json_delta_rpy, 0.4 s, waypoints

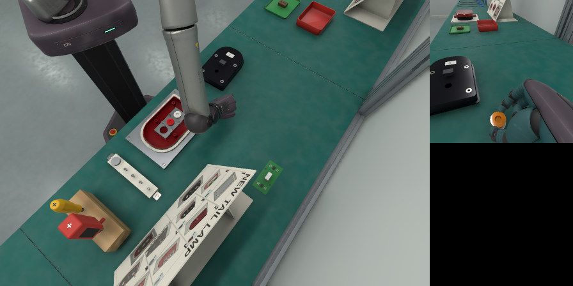R 370 327 39, -57 8 -82, 13 99 1, 12, tips 15 28 124, 15 66 125, 6 44 65, -10 41 58, -21 40 53. Base. Camera 773 98 753, -34 18 -92, 47 88 0

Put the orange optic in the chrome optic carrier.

{"arm": {"position": {"x": 0.7, "y": -40.1, "z": 31.9}, "rotation": {"roll": 0.0, "pitch": -0.1, "yaw": 21.8}, "grip": 0.00, "thumb": {"thumb_x": 0.8, "thumb_y": 8.3, "thumb_z": -1.7}, "index": {"index_x": 1.0, "index_y": -7.9, "index_z": -1.7}, "middle": {"middle_x": 0.0, "middle_y": 0.5, "middle_z": -2.0}, "ring": {"ring_x": -0.5, "ring_y": 0.6, "ring_z": -0.8}, "little": {"little_x": 0.0, "little_y": 1.1, "little_z": -2.2}}, "base": {"forward": -0.2, "left": -0.1, "turn_left": 0.0}}
